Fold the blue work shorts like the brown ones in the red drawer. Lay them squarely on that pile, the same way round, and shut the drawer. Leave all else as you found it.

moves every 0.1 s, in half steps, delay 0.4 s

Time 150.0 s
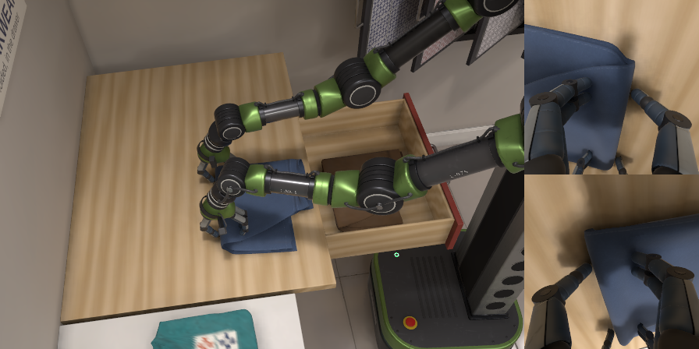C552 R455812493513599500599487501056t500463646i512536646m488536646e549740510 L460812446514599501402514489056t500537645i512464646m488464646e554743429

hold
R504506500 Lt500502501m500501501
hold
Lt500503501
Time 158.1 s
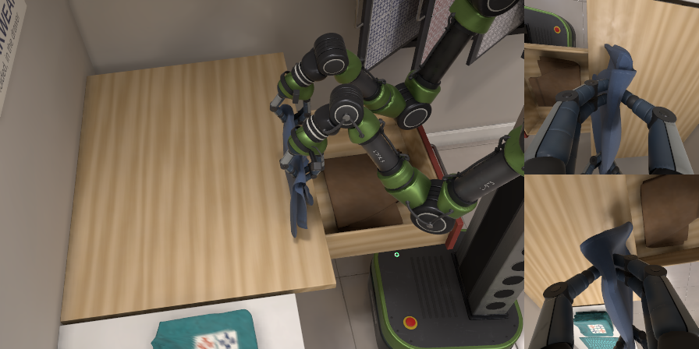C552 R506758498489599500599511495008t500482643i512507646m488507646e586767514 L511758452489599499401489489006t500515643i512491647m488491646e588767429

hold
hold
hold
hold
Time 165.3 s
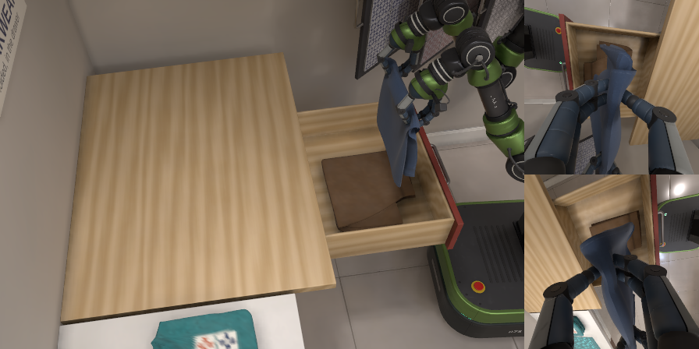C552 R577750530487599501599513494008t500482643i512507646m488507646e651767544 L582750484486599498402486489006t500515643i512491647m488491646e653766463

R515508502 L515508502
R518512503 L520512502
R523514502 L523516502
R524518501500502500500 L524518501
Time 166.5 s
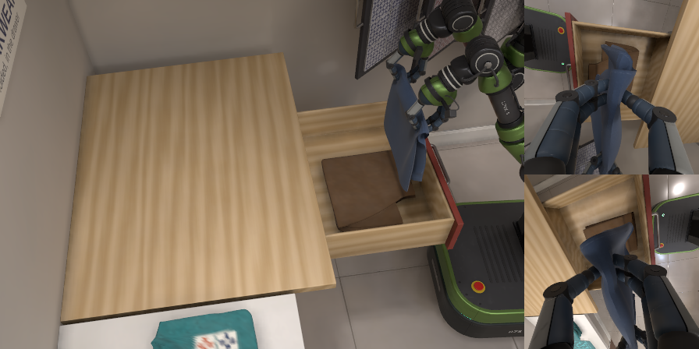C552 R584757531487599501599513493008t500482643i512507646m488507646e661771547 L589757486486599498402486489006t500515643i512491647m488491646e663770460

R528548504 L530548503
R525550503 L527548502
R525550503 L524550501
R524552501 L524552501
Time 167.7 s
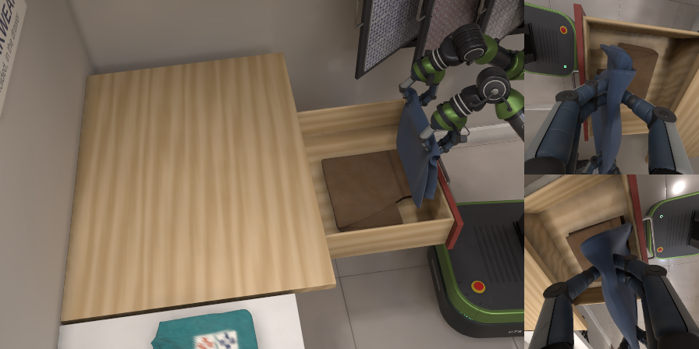C552 R597783533486599501599514491008t500482643i512507646m488507646e690774557 L601783487486599498402486489006t500515643i512491647m488491646e685774447

R490552499 L490554499500500500500
R485550498500496500500 L485552498
R477550498 L476550496501500497500
R473550498499498498500 L474548495
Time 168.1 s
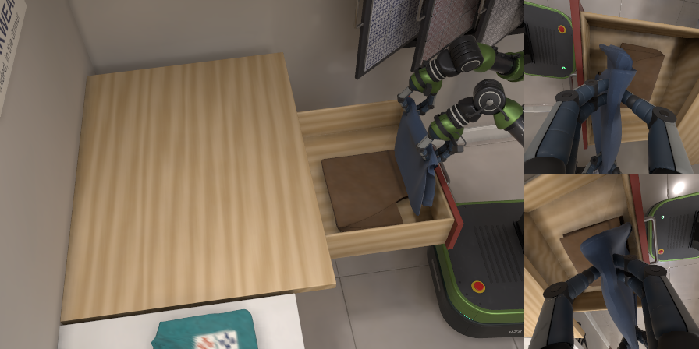C552 R597792533487599501599513492008t500482643i512507646m488507646e695774559 L601792487487599498402486489006t500515643i512491647m488491646e690775444

R470548497499498498500 L470546497
R470546497499498498500 L471546494502500499500
R469544496499498498500 L469544496
R466542495501498497500 L466544495501500497500
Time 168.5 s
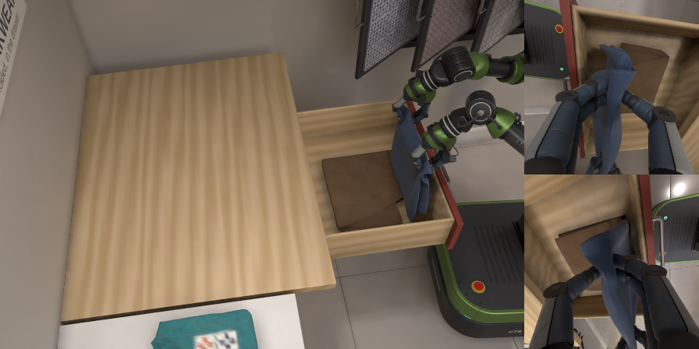C552 R594801532487599501599513494008t500482643i512507646m488507646e696774559 L598801487488599498401488489006t500515643i512491647m488491646e691774443

R463540497 L465540496
R462538495501498497500 L462540495
R460536496499498498500 L460536496501500497500
R459534495499496498500 L459536495
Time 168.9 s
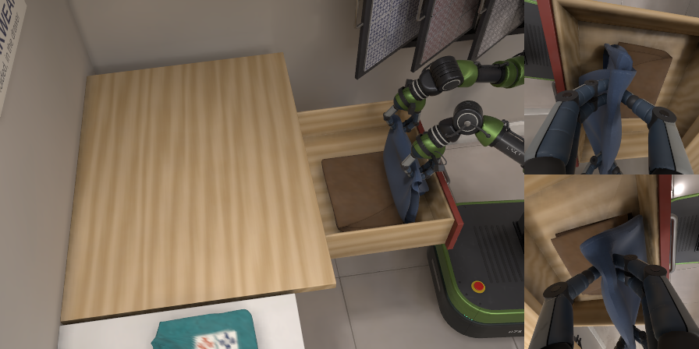C552 R589808532489599500599511495008t500482643i512507646m488507646e693774558 L594808486489599499401489489006t500515643i512491647m488491646e689775445

R457534496499496498500 L457534496501500497500
R456534497501498497500 L456532494501500497500
R455532495501498497500 L455532495
R455532495501498497500 L454530493501500497500
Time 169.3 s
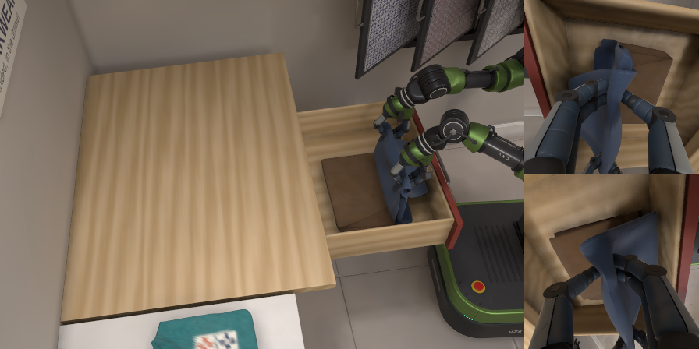C552 R583815531491600501599509496008t500482643i512507646m488507646e687775556 L587815486490600499401490489006t500515643i512491647m488491646e685774447

R455532495499498498500 L456532494501500497500
R456532497499498498500 L455530495501500497500
R455530495500498496500 L456532494501500497500
R457532496500498496500 L456532494500500496500
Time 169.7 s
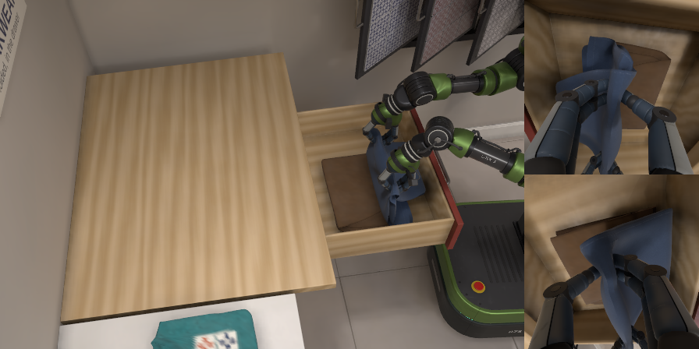C552 R574822530493600501600507498008t500482643i512507646m488507646e679774553 L579822485493600499401493489006t500515643i512491647m488491646e679774450

R456532494500498496500 L456532494500500496500
R456534494500498496500 L455534495500500496500
R455532495500498496500 L457534496500500496500
R457532496500498496500 L456532494502500496500
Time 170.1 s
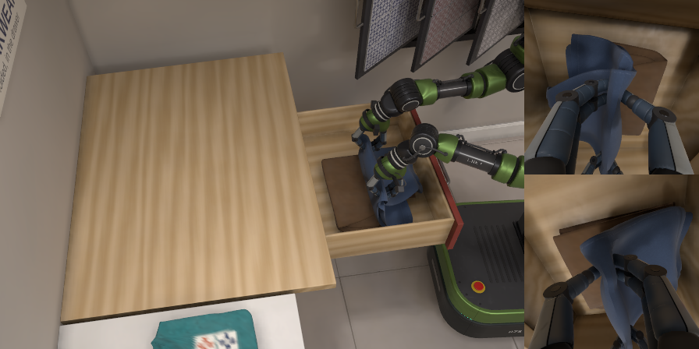C552 R566828529495600500600505499008t500482643i512507646m488507646e671773551 L571828484495600500401495489006t500515643i512491647m488491646e672773452

R460530496 L459530495502500496500
R462530495500500496500 L462530495501500497500
R465528496 L465528496500500496500
R467524497500500496500 L469526496
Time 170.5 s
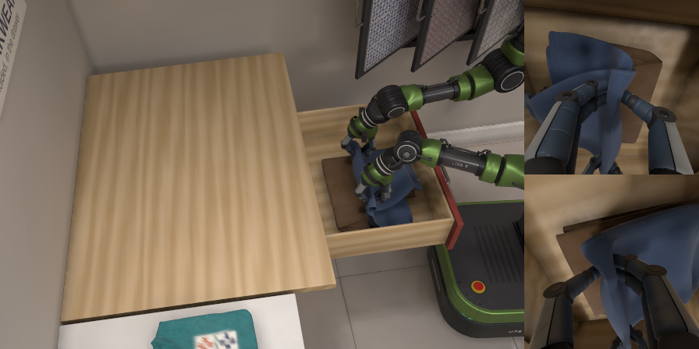C552 R559834528499600500600501500008t500482643i512507646m488507646e662771549 L563834483499600499401499489006t500514643i512491647m488491646e664771455

R473522498501498497500 L472522496501500497500
R476520499501498497500 L477520498501500497500
R480518498501500497500 L480516498501500497500
R482514497 L482514497501500497500
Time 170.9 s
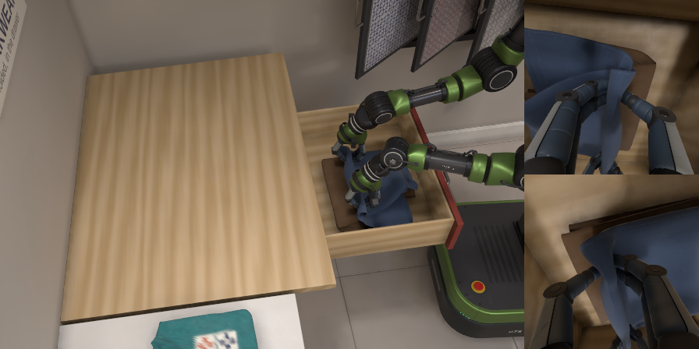C552 R552839527501600500600499500008t500482643i512507646m488507646e653768548 L557839482501600500401501489006t500514643i512491647m488491647e656768457

R486512497499500498500 L486512497501500497500t500480491
R489508497499500498500 L489508497
R493506500 L494506499
L496504500
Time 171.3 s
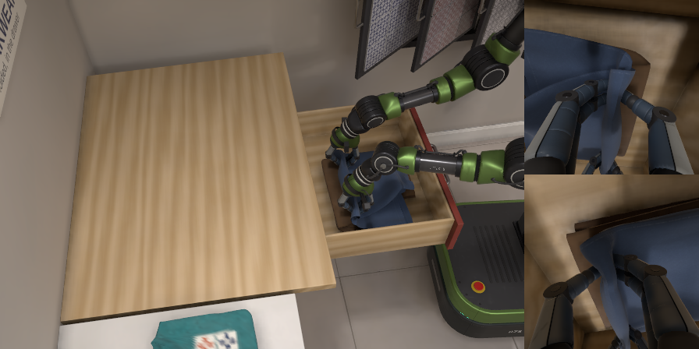C552 R548843527504600500600496501008t500482643i512507646m488507646e646765546 L553843482504600500401504489006t500514643i512491647m488491647e649765458

R500502500 L497502499500500500500
hold
hold
R500500500
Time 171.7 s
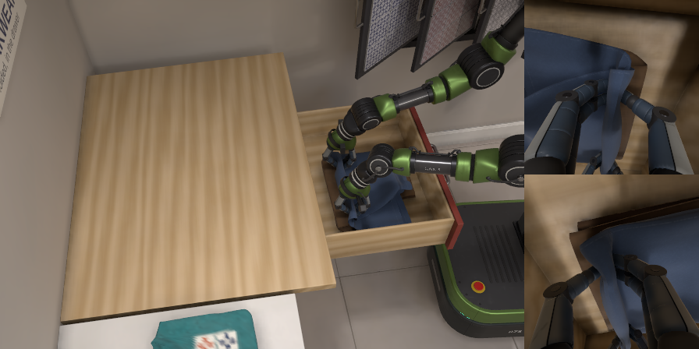C552 R546844527505600500600495501008t500482643i512507646m488507646e642763545 L551844481505600501401505489006t500514643i512491647m488491647e645763459

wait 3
R500500500t500516494i500486493m500486493 L500500500t500484493i500516492m500515492
R497502499t500503499i500503499m500502498 Lt500498499i500500498m500499498
Rt500488502i500521501m500521500 L497502499t500515502i500481500m500480500
R496502500t500482503i500522501m500522501 L496502498t500522502i500479500m500475500
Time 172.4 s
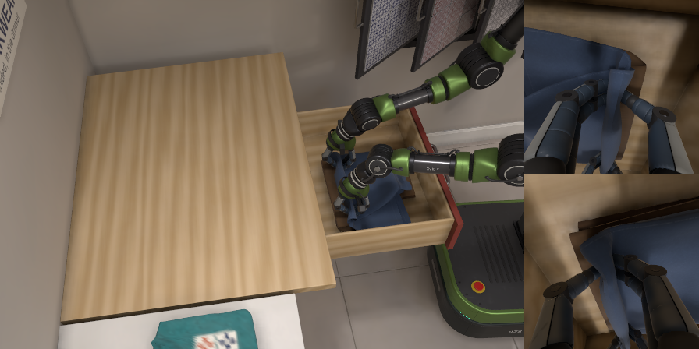C552 R546845527505600500600495501008t500482643i512507646m488507646e642762545 L550845481505600501401505489006t500514643i512491647m488491647e644763459

R497502499t500480502i500527500m500527500 L496502498t500523502i500474500m500475500
R497500499t500485501i500518500m500519500 L497500499t500513501i500485500m500487500
R497500499t500495500i500513499m500513499 L496500500t500504500m500493500
R497502499501500502500t500501500i500508500m500507500 L496500500t500499500m500496500
R497502499t500504500i500498500m500498500 L496502500499500503500i500501500
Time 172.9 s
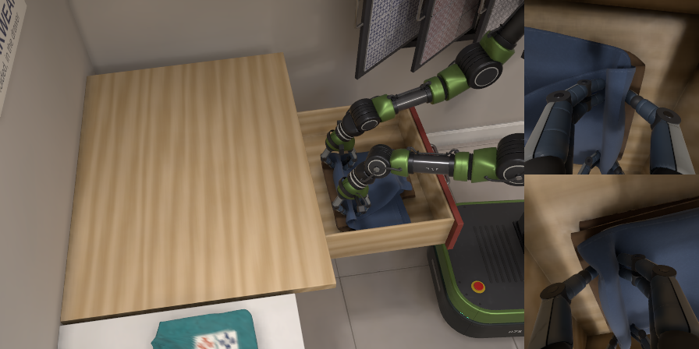C552 R545845527505600500600495501031t500473644i512521646m488521646e641762545 L550845481505600500401505489030t500525645i512479647m488478646e644762459

R497502499t500510499i500490500m500490500 L497502499i500501500m500498500
R497500499t500502500i500499501m500499501 L497502499
R494502499t500509499i500494500m500493500 L496500498m500500501
Rt500514497i500490499m500489499 L494502499m500501500
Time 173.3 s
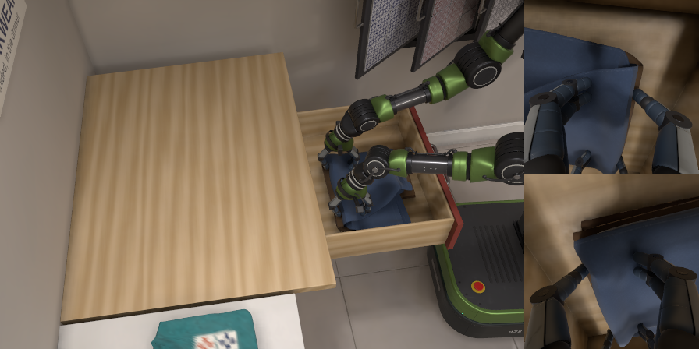C552 R544845527505600500600495501061t500461645i512538646m488539646e639761545 L549846481505600500401505489056t500538645i512464647m488465646e642761459

R494502499499500503500t500510498i500491499m500491499 Lm500502500
Rt500505499 L497502499i500502500
Rt500501501i500496500m500497500 Lm500503500
Rt500499501i500498500m500498500
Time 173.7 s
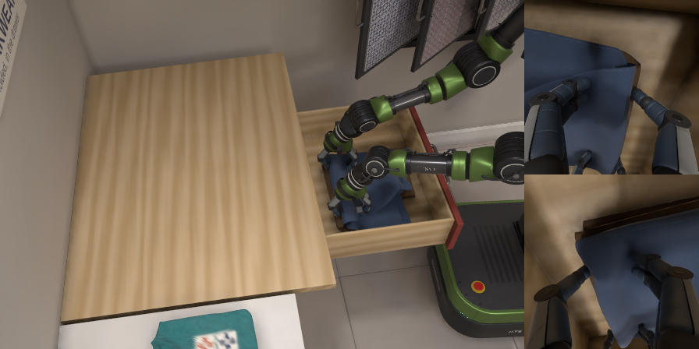C552 R543846527504600500600496501051t500467645i512535647m488536647e638760545 L548846481504600500401504489056t500537645i512464647m488462646e642761459

Rt500499501 Lm500504500
hold
Rt500499501i500499500m500499500 Li500502500
Rt500499501 Lm500504500
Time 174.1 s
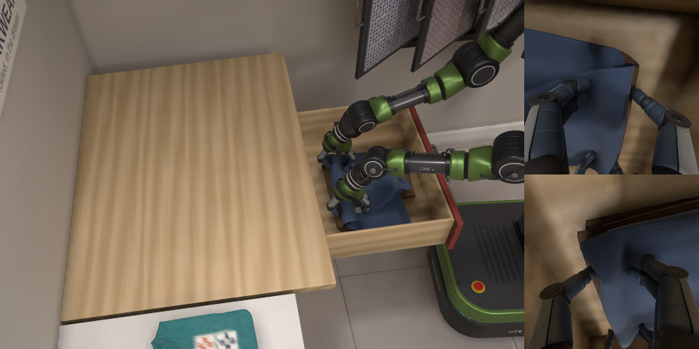C552 R543846526503600500600497501034t500477644i512528646m488528646e638760544 L547846481504600500401504489056t500537645i512464647m488463646e641760460

hold
Rt500499500
Lm500504500
Rm500500501
hold
hold
hold
hold
hold
hold
hold
hold
Lm500502500
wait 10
Lm500501500
hold
Ri500500501 Lt500501500i500500501m500501500
R497500499t500496501i500502501m500502500 L500500500i500500501m500500501
R493498500t500492501i500506501m500505500 L497498499i500499500m500499500
R487492498t500490500i500507500m500507500 L496494500
R486484499500500500500t500492500i500506500m500506500 L494486499i500500499
R490470499i500505500m500505500 L497472499
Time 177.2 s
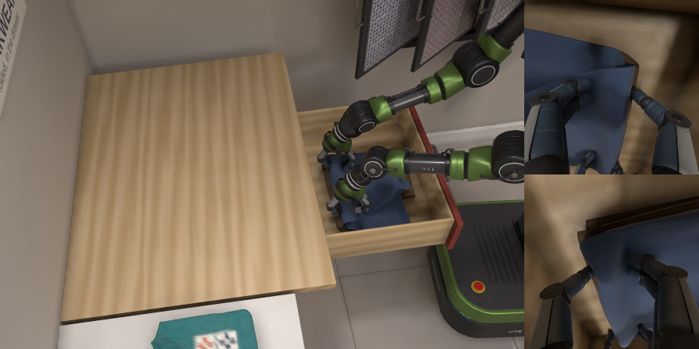C552 R543846526503600500600497501038t500474645i512528646m488529647e638760544 L547846481504600500401504489054t500537645i512465647m488465647e641760460

R498456501t500498500 L499460498
R507444500i500501500m500501500 L502452499500498500500
R511440503m500499500 L504450500501494497500
R515442505i500499500 L509452499501484494500
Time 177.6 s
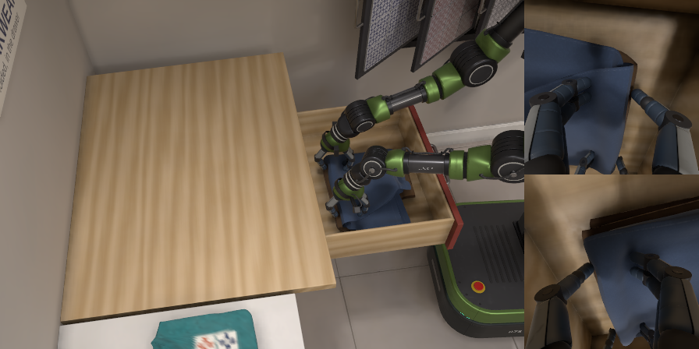C552 R541845526504600500600496501053t500465646i512535647m488535647e636759544 L547846481504600500401504489057t500537645i512464647m488464647e640760460

R516448507501502502500 L513456502502478492500
R522454512 L519460500503474489500
R526456515499502503500 L524464501502472487500
R528460518499502503500 L532468502502472487500
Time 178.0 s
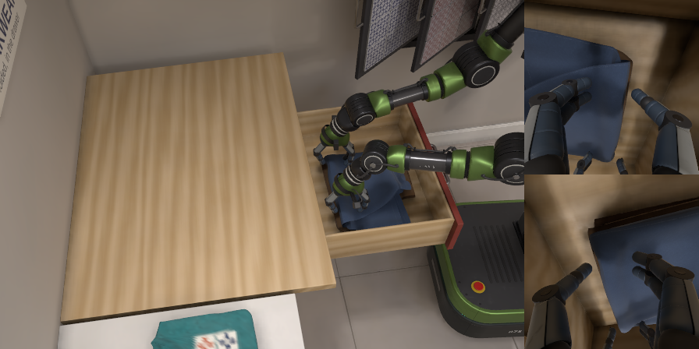C552 R540839526503600500600497501057t500463646i512537647m488537647e639761545 L546840481504600500401504488056t500537645i512464646m488464647e642761459

R529462520 L536472501502472487500
R529466520501502502500 L539476502502472487500
R529470520501502502500 L538480500503470486500
R526472519501504502500 L537486503503470486500
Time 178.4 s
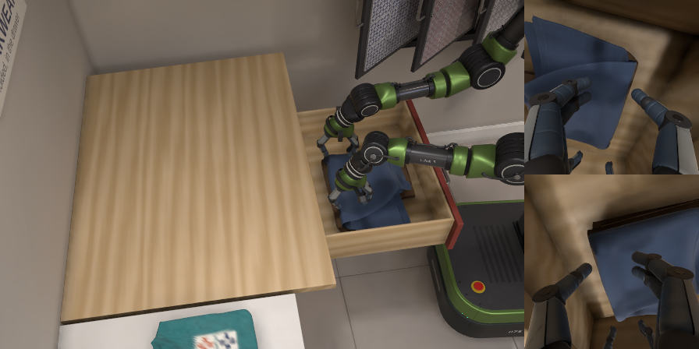C552 R543829528502600500600498500057t500463646i512536647m488536647e644764546 L549832481509600503404510474056t500537645i512464646m488464647e643762459

R526474519 L536490501504472488500
R523474519499504503500 L533494503504472488500
R524474516 L533496503505472490500
R521474515499504503500 L531498504505472490500
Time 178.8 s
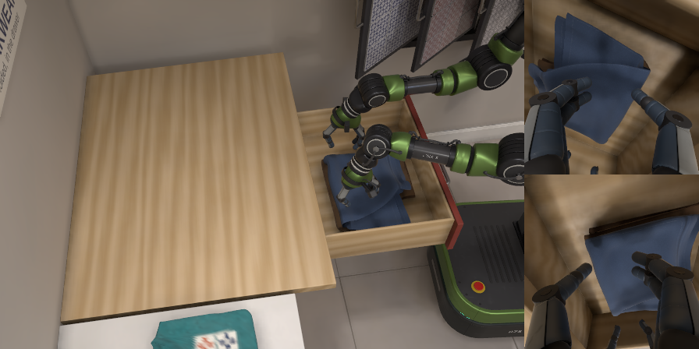C552 R548823531501600500600499499057t500463646i512536647m488536647e650767548 L555828481516599506410517459056t500537645i512464646m488464647e644762459

R521476515501504502500 L531500504505472490500
R521476515501504502500 L529500506507472489500
R518476515501504502500 L531500504507472489500
R520478514501504502500 L531500504507472489500
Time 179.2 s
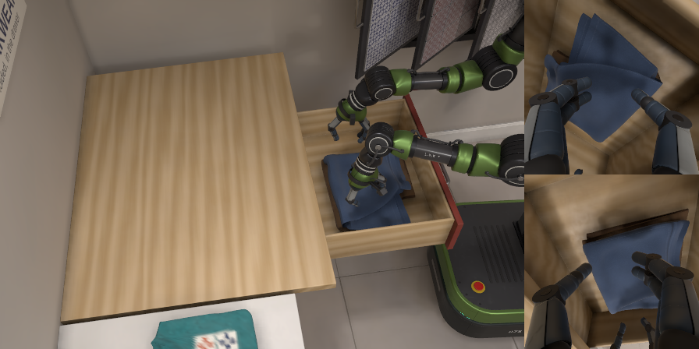C552 R552819535499600500600501497057t500463646i512536647m488536647e655769550 L560827482521597512420524445056t500537645i512464646m488464647e646763459

R518478515500504504500 L531500504507472489500
R518478515 L529500506507472489500
R518478515499504503500 L530500507505472490500
R518480515501504502500 L530502507505472490500
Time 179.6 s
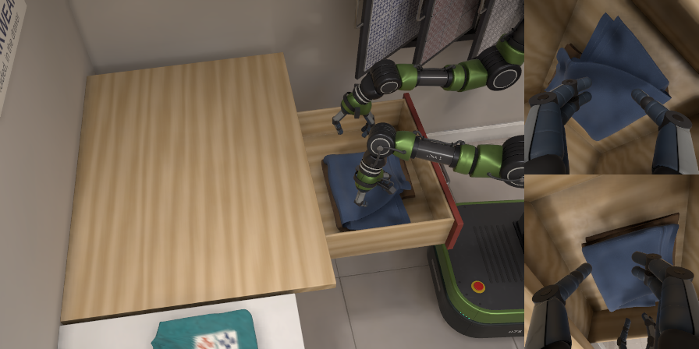C552 R555815537498600500600502494057t500463646i512536647m488536647e658770551 L565827483524595519431531434056t500537645i512464646m488464647e647764458

R517480513501504502500 L531502509507472489500
R518482515501504502500 L530502507507472489500
R517482513499504503500 L530502507507472489500
R517484513500504504500 L531504509507472489500
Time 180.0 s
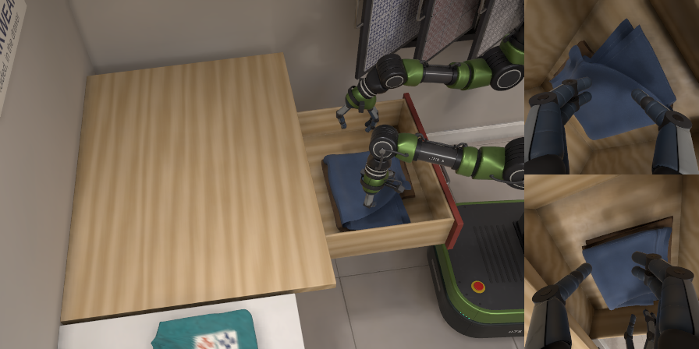C552 R558812540496600500600504492057t500463646i512536647m488536647e662771552 L570827484526593527445537425056t500537645i512464646m488464647e648765457

R516484514500504504500 L531504509507472489500
R516486514 L531504509508472490500
R515488512501504502500 L531504509506472491500
R513490510501504502500 L529506508506474491500
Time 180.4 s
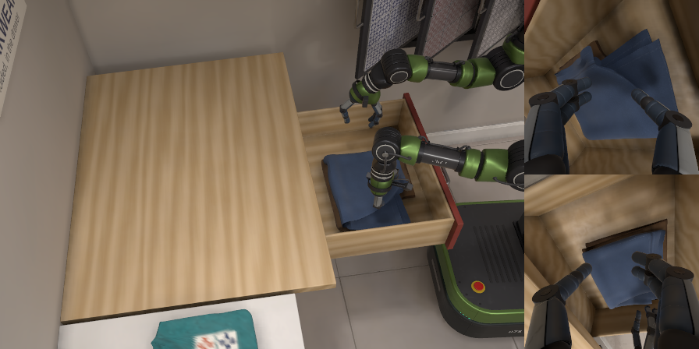C552 R560809542495600500599505490057t500463646i512536647m488536647e665772552 L575827486526590535460543419056t500537645i512464646m488464647e650766456

R511492510501504502500 L524506509504476491500
R510492508 L523506507505480492500
R509494506501502502500 L520504506505482492500
R509496506 L518502506504486495500
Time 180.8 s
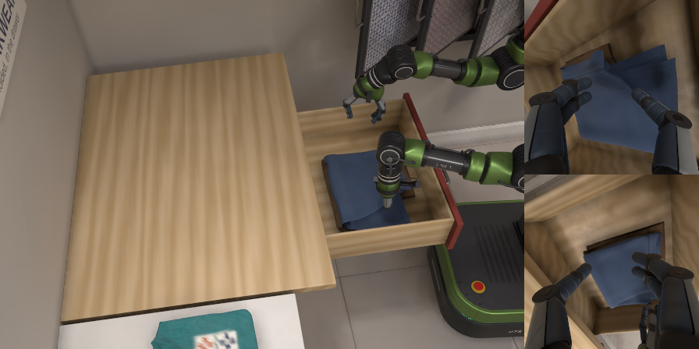C552 R562807544493600501599507488057t500463646i512536647m488536647e667772553 L580828488525587543476549416056t500537645i512464646m488464647e653767455

R506498506501502502500 L513502506504488495500
R505498504 L509502504
L507502503501494497500
hold
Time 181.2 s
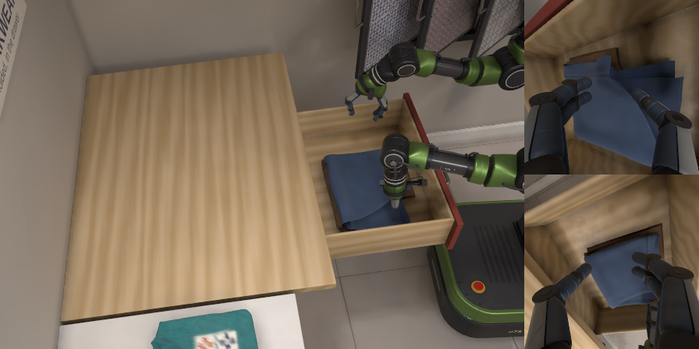C552 R564806546492600501599508486057t500463646i512536647m488536647e669773553 L584829489523584548489551415056t500537645i512464646m488464647e656768454

hold
hold
L502500499
L502502499
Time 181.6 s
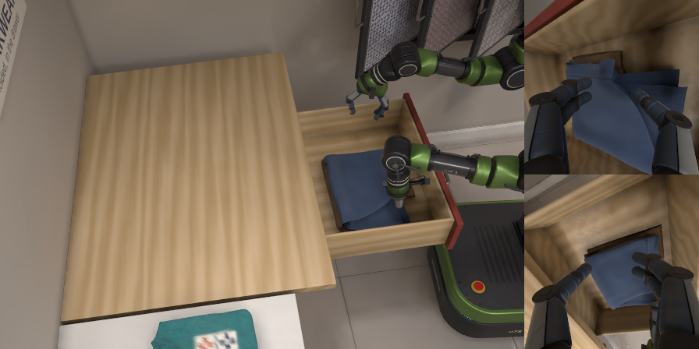C552 R565806547491600502599509485057t500463646i512536647m488536647e670773553 L585830490522583551495553415056t500537645i512464646m488464647e657769454

L502504499
L502508499
L503512501
L501516502
L502520503
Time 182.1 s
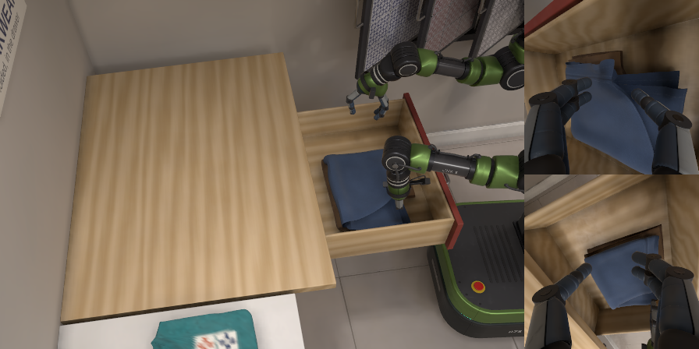C552 R565806547491600502599509485057t500463646i512536647m488536647e670773553 L585830490522583551496553415056t500537645i512464646m488464647e657769454

L501522506
L500524507
L501524509
L499524514
